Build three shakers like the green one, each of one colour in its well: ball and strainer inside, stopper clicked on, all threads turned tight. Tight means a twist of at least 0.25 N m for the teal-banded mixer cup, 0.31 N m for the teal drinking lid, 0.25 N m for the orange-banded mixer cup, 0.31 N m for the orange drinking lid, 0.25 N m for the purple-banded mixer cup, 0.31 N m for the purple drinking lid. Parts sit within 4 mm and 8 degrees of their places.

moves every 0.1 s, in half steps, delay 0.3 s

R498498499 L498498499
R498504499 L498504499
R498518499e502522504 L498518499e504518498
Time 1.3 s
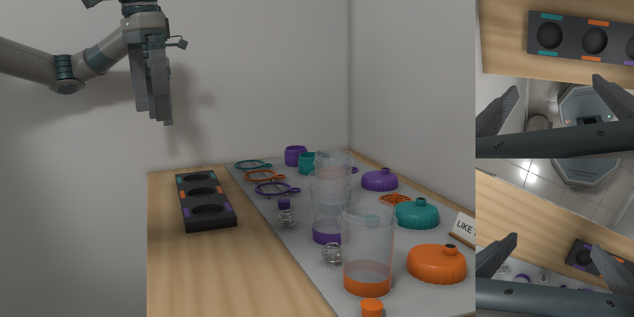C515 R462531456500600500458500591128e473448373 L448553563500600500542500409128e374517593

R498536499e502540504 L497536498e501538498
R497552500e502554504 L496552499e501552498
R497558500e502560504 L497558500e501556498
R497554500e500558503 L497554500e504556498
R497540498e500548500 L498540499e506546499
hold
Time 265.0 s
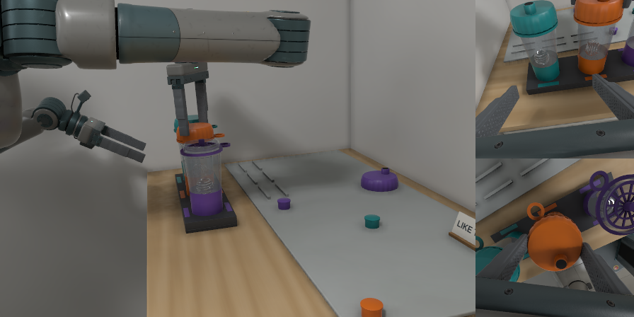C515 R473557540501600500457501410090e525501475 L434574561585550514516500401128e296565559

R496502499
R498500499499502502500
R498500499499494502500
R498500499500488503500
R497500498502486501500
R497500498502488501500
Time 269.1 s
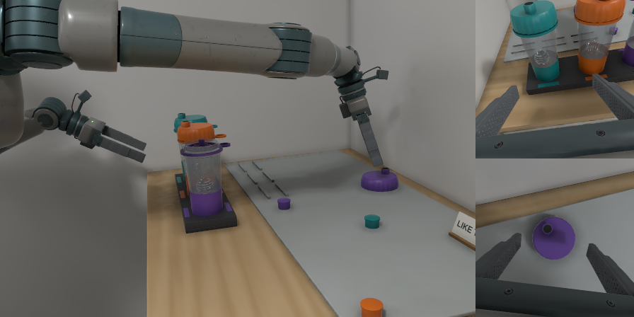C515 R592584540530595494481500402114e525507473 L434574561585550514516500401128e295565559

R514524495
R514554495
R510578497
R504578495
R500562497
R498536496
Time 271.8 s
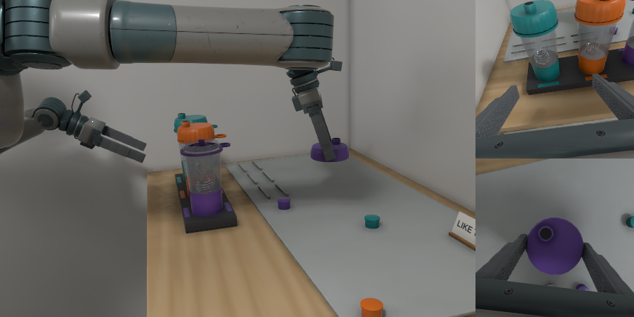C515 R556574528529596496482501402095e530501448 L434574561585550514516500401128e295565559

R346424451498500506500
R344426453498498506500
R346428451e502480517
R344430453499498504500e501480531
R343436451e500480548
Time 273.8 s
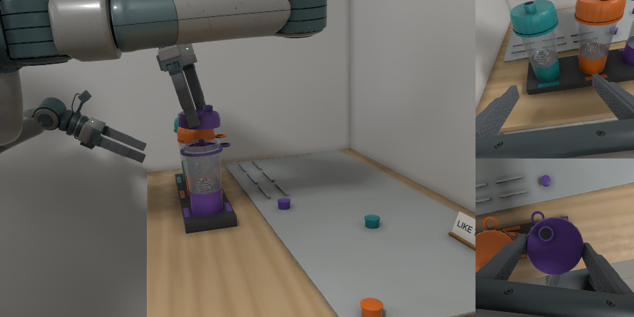C515 R479546506523597496485500401095e530487456 L434574561585550514516500401128e295564559

R490514500
R487506500
R490502503500500497500
hold
R497500500500500497500
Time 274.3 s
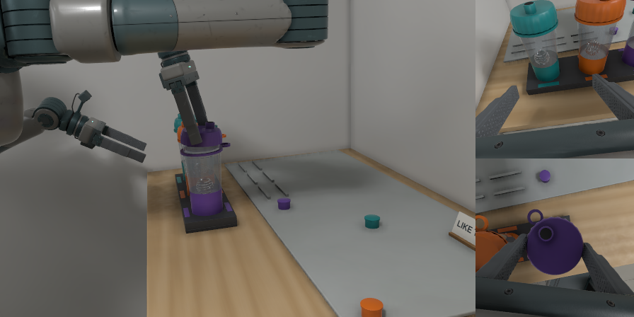C515 R479555506523597496485500401095e530492455 L434574561585550514516500401128e295564559

hold
hold
hold
R495498496500508497500
R495500496501514496500
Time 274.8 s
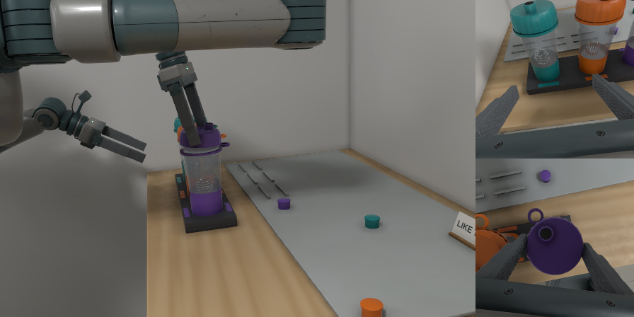C515 R479555507524597496485500401095e529493457 L434574561585550514516500401128e295564559

R495500496499516494500
R497500498499514492500
R500500497498510493500
R500502497498506493500
hold
R498500499
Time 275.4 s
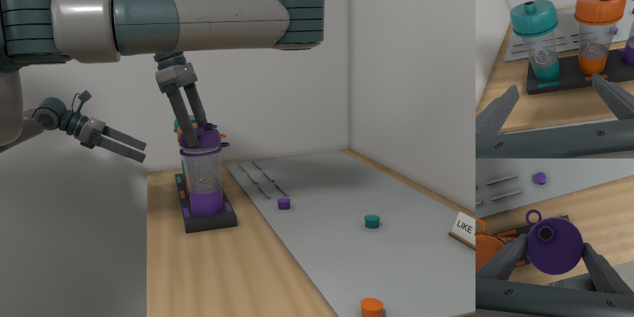C515 R479556506527596494477500403095e529493460 L434574561585550514516500401128e295564559

R498498499
hold
hold
R497500498
R496504499
hold
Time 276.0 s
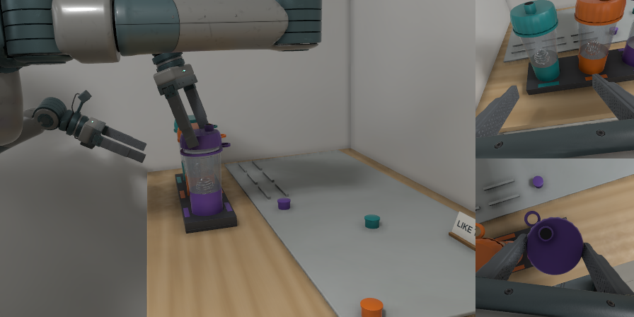C515 R479556506529595492475500403095e528494463 L434574561585550514516500401128e295564559

R497502500501500498519
R498498499
hold
R497498498500500500500
R497498498500496503500
R496500499503482522500
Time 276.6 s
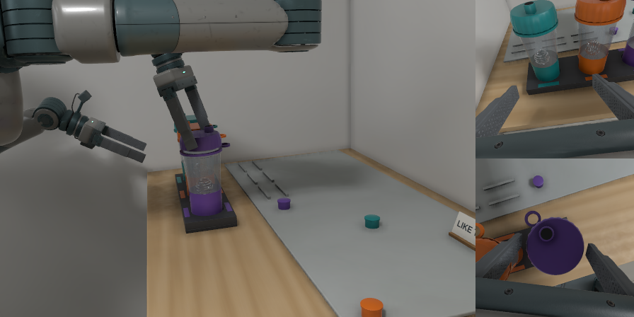C515 R479557506530595492475500403114e528494463 L434574561585550514516500401128e295564559

R496502499504462541500
R498502499502434547500
R498500499500412543500
R497498500499390530500e504492427
R496498502499372517500
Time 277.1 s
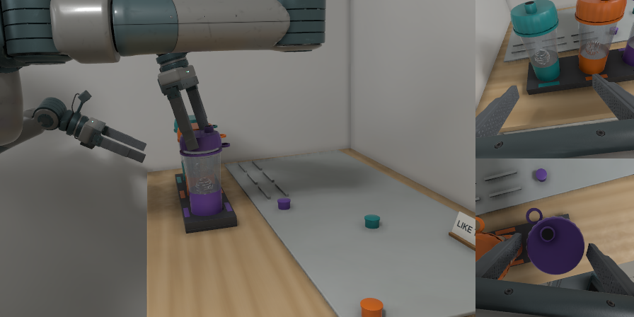C515 R479557506520598495483498401114e530494455 L434574561585550514516500401128e295564559

R494498501499360507500
R496498499500356503500
R497498498500356500500e501496498
R498498499500354500500
R498496499501354498500
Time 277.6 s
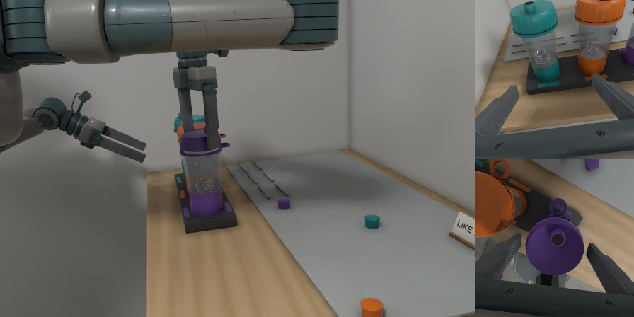C515 R479558506500600500558500419114e531493440 L434574561585550514516500401128e295564559

R497498500500354500500
R497498498500354500500
R497498498500354500500
R497498498500354500500e500496503
R497498498500354500500
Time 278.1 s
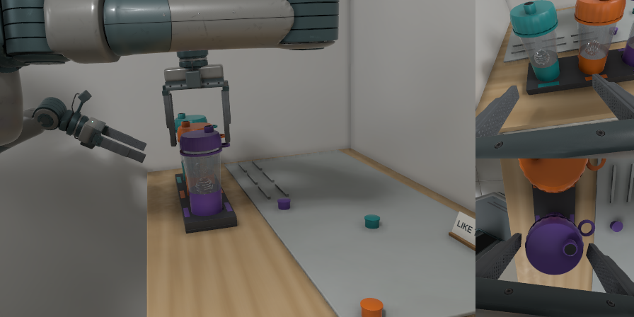C515 R479558506500600500598500521114e531493439 L434574561585550514516500401128e295564559

R497496500500356500500
R497498500500356500500
R498498499500354500500
R497498498500354500500e502496501
R497498498500354500500
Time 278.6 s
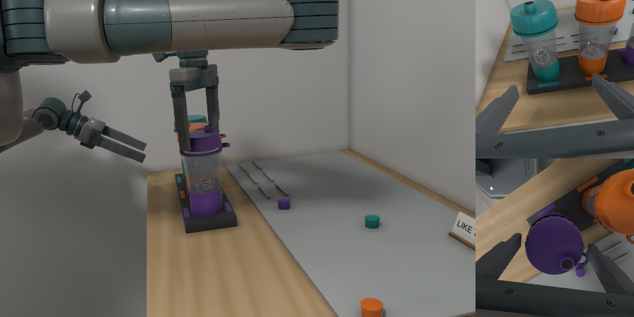C515 R479558506500600500540500591114e531493439 L434574561585550514516500401128e295564559

R497498498500354500500
R497498498500354500500
R498498499500356500500
R498498499500356500500
R498498499500356500500e499496507
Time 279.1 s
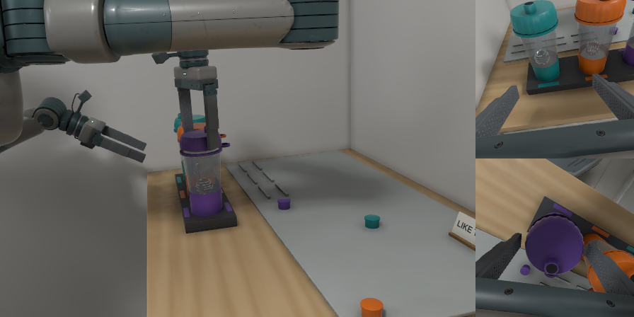C515 R479558506500600500432500574114e531493439 L434574561585550514516500401128e295564559

R497498498500366500500
R496496499500384500500
R496496499500418500500
hold
R498498499501482498500
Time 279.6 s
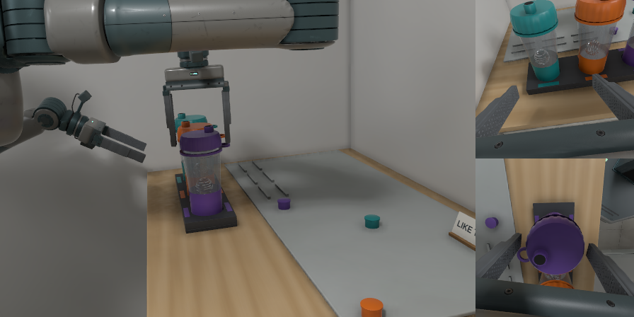C515 R479558506500600499400500490114e531492439 L434574561585550514516500401128e295564559

hold
hold
hold
R497498498500500500460
R497498498500500500460
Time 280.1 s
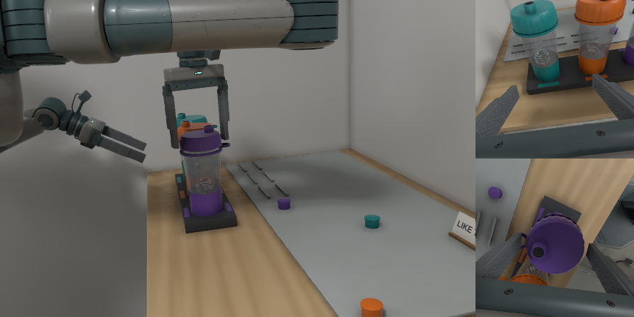C515 R479557506500600500410500455114e531492440 L434574561585550514516500401128e295564559

R498498499500500500460
R498498499500500500490
R497500500500510500490
R497502500500536500490
R497504498500570500500
